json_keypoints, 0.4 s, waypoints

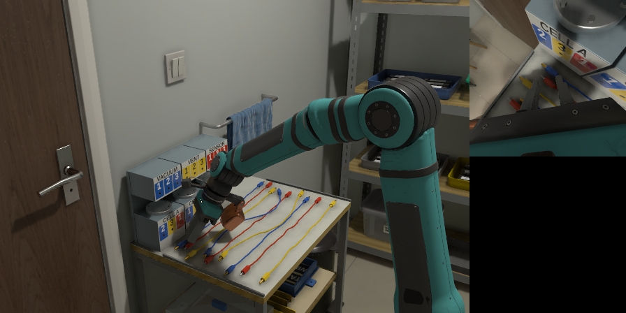R 728 170 40, 20 48 -86, 93 -38 0, 32. Base. Camera -283 763 769, 74 -55 -39, -61 -79 -2
{"arm": {"points": [704.3, 112.8, 142.8, 703.8, 179.9, 40.0, 751.7, 160.4, 40.1]}, "base": [0.0, 0.0, 0.000]}

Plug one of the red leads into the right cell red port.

{"arm": {"points": [705.4, 112.8, 116.9, 704.3, 179.9, 14.1, 752.4, 160.9, 14.2]}}
